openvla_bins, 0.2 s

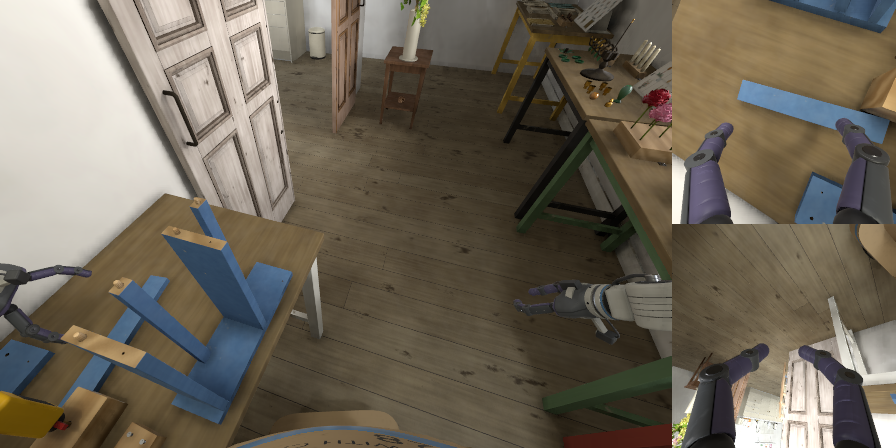R 447 172 636, -18 22 96, -87 43 -26, 34, tips 0 -26 146, 0 25 146. L -548 166 567, 37 45 81, 17 83 -54, 122, tips 0 69 146, 0 -69 147. Base. Camera 674, 0 -66 -75

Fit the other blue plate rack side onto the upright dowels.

128 128 128 128 128 128 69 128 128 128 128 128 128 100 158 125 111 99 99 246 128 128 128 128 128 128 128 128 128
